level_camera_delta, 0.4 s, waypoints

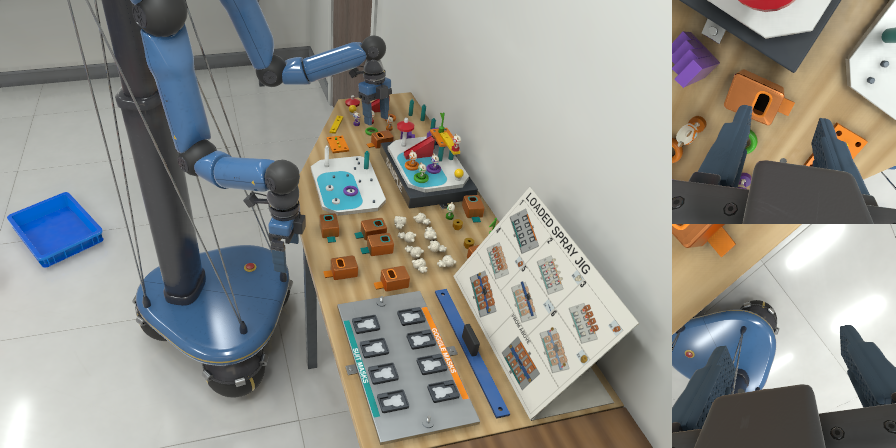R -106 992 1068, 0 100 0, -23 0 -97, 94. L 141 983 1694, 9 99 -11, -82 1 -57, 55. Base. Camera 1894, 1 64 76, 100 -1 0

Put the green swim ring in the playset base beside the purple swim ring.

R500499501500500500500 L500501508501498501500 B500501500
